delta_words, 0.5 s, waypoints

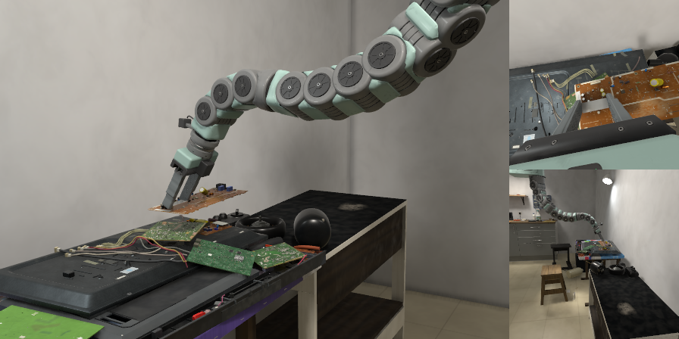R -197 323 1409, -43 87 25, 51 1 86, 54. Base. Camera 1173, 0 18 98, 100 2 0

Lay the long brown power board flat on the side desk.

R right 1 up 1 away 1 tipaway 0 close 10 B498378499
